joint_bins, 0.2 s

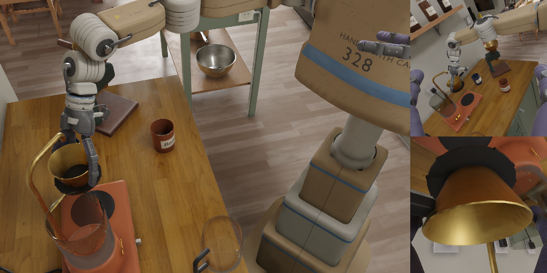R joints 92 35 -100 25 -57 21 0, 621 -471 217, 50 14 -85, -1 99 15, 119, tips 0 -68 146, 0 67 147. L joints 156 34 -146 135 34 4 -172, 278 -13 562, 8 -99 -14, -93 -2 -37, 126, tips 0 75 146, 0 -74 147. Torso joints 681. Camera 845 75 897, -53 -40 -75, -61 79 0

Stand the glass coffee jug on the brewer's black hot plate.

130 144 147 155 119 107 128 239 128 128 128 128 128 128 128 128 128 128 128 128 128 255 128 128 128 128 128 128 128
